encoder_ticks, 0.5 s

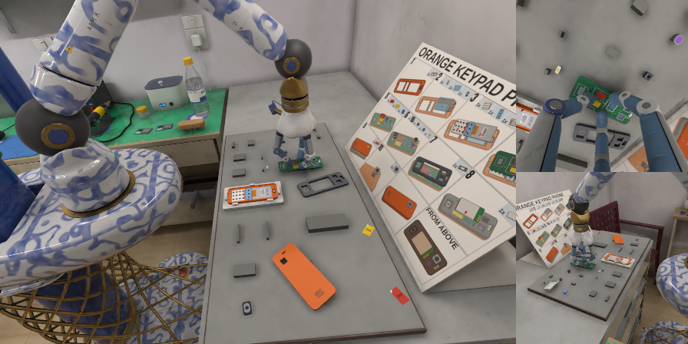R joints -27 42 -35 101 32 47 -15, 536 10 38, 0 0 -100, 99 -15 0, 25, tips 0 -20 147, 18 10 147, -18 10 147. Torso joints 456. Base. Camera 373 -513 453, 8 77 -63, 97 -21 -12
1741,2525,1650,3198,2411,2582,1879,25,0,-20,147,18,10,147,-18,10,147,456,0,0,2048

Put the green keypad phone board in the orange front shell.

1737,2516,1645,3198,2404,2589,1884,9,0,-17,145,14,8,145,-14,8,145,456,0,0,2048
